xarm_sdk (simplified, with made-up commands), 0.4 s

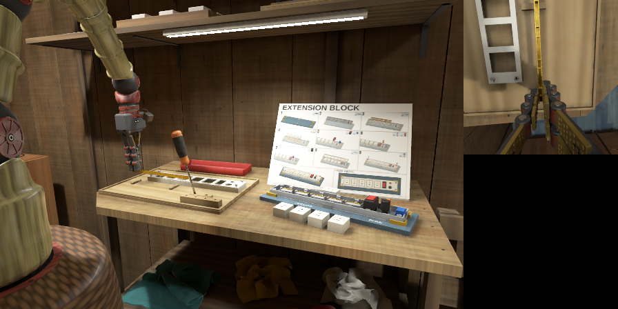R 526 398 874, 1 -3 -100, -97 -25 -1, 6. Base. Camera -48 -530 1130, 74 64 -21, 65 -76 -2
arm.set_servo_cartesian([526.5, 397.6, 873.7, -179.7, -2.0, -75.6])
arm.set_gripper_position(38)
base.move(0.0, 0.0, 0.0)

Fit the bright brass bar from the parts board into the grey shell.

arm.set_servo_cartesian([585.8, 303.8, 890.3, -179.9, -1.7, -78.5])
arm.set_gripper_position(0)
